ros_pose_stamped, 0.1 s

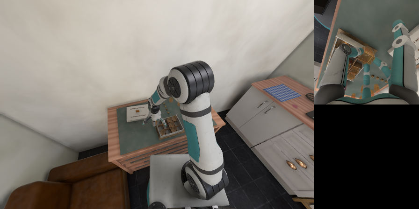R 469 189 133, 1 1 -100, 99 -10 1, 36, tips 0 -26 146, 92 -29 145, 16 21 146, -15 21 146, -90 -29 145. Base. Camera 19 186 899, 64 -2 -77, -3 -100 0
pose: {position: {x: 0.4695, y: 0.1894, z: 0.1331}, orientation: {x: 0.742, y: 0.670, z: 0.005, w: 0.000}}
gripper: {position: 0.0359}
thumb: {thumb_x: 0.0000, thumb_y: -0.0257, thumb_z: 0.1457}
index: {index_x: 0.0916, index_y: -0.0295, index_z: 0.1445}
middle: {middle_x: 0.0157, middle_y: 0.0212, middle_z: 0.1460}
ring: {ring_x: -0.0150, ring_y: 0.0209, ring_z: 0.1457}
little: {little_x: -0.0895, little_y: -0.0290, little_z: 0.1451}
base: {forward: 0.0000, left: 0.0000, turn_left: 0.000}

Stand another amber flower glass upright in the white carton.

pose: {position: {x: 0.4590, y: 0.1496, z: 0.1277}, orientation: {x: 0.777, y: 0.629, z: 0.002, w: 0.002}}
gripper: {position: 0.0214}
thumb: {thumb_x: 0.0000, thumb_y: -0.0117, thumb_z: 0.1386}
index: {index_x: 0.0913, index_y: -0.0292, index_z: 0.1447}
middle: {middle_x: 0.0086, middle_y: 0.0104, middle_z: 0.1401}
ring: {ring_x: -0.0076, ring_y: 0.0109, ring_z: 0.1407}
little: {little_x: -0.0891, little_y: -0.0290, little_z: 0.1453}
base: {forward: -0.0001, left: 0.0000, turn_left: 0.000}
